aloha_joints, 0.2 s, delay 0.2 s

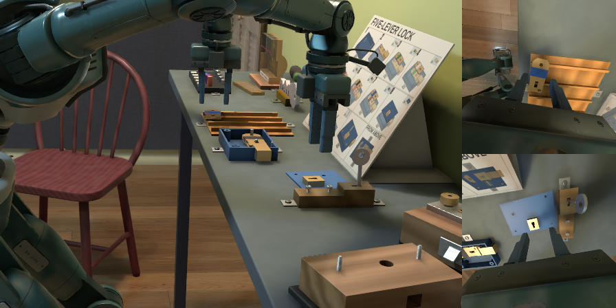R joints 119 34 -124 85 -65 77 36, 524 -210 87, 1 0 -100, 9 -100 0, 42. L joints 109 60 -108 115 -82 85 -43, 408 259 51, 0 0 -100, 99 -12 0, 44. Torso joints 310. Base. Camera 153 -1429 438, 17 94 -29, 99 -16 5
[1.898, 1.047, -1.883, 2.016, -1.440, 1.477, -0.753, 0.40, 2.077, 0.594, -2.161, 1.485, -1.128, 1.340, 0.622, 0.38, 0.310, 0.000, 0.000, 0.000]

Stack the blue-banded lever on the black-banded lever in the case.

[1.888, 1.052, -1.890, 2.018, -1.452, 1.470, -0.756, 0.40, 2.078, 0.594, -2.161, 1.485, -1.129, 1.340, 0.623, 0.38, 0.310, 0.000, 0.000, 0.000]
